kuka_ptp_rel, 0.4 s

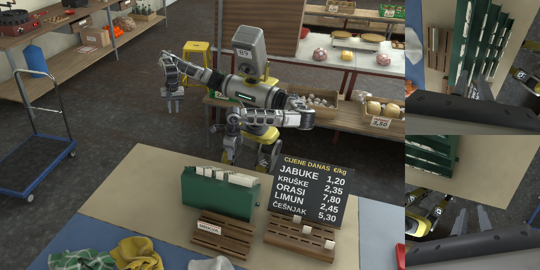R joints 136 60 -113 111 -64 99 6, 371 -269 374, 1 0 -100, 69 -73 1, 24. L joints 113 32 -100 93 109 -91 -17, 457 125 321, 0 0 -100, -97 -24 0, 24. Torso joints 443. Base. Camera 1429 650 1235, -66 -46 -59, -57 82 0

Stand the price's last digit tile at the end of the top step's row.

END
